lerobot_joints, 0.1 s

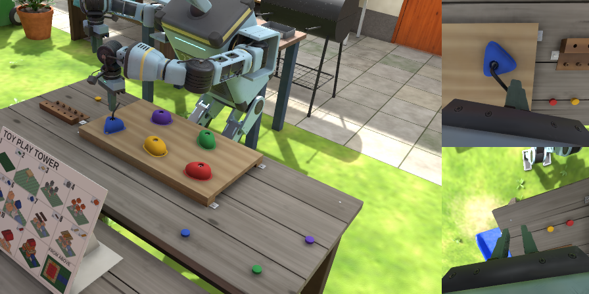R joints 125 75 -73 129 103 -105 56, 382 -337 955, 0 0 -100, -1 100 0, 25. L joints 123 8 -84 74 89 -95 -123, 567 5 894, 1 0 -100, -14 -99 0, 0. Torso joints 333. Base. Camera 1433 1190 1684, -66 -52 -54, -66 75 9
{"right_j1.pos": 124.9, "right_j2.pos": 74.6, "right_j3.pos": -73.3, "right_j4.pos": 128.8, "right_j5.pos": 103.0, "right_j6.pos": -104.6, "right_j7.pos": 55.7, "right_grip.pos": 23, "left_j1.pos": 122.7, "left_j2.pos": 8.3, "left_j3.pos": -84.2, "left_j4.pos": 73.5, "left_j5.pos": 88.6, "left_j6.pos": -95.4, "left_j7.pos": -122.9, "left_grip.pos": 0, "t1.pos": 332.7, "forward.pos": 0.0, "left.pos": 0.0, "turn_left.pos": 0.0}

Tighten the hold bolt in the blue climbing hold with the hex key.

{"right_j1.pos": 124.9, "right_j2.pos": 74.6, "right_j3.pos": -73.3, "right_j4.pos": 128.8, "right_j5.pos": 103.0, "right_j6.pos": -104.5, "right_j7.pos": 55.7, "right_grip.pos": 23, "left_j1.pos": 121.9, "left_j2.pos": 14.9, "left_j3.pos": -83.2, "left_j4.pos": 83.5, "left_j5.pos": 89.3, "left_j6.pos": -96.3, "left_j7.pos": -121.0, "left_grip.pos": 0, "t1.pos": 332.9, "forward.pos": 0.0, "left.pos": -0.1, "turn_left.pos": 0.0}
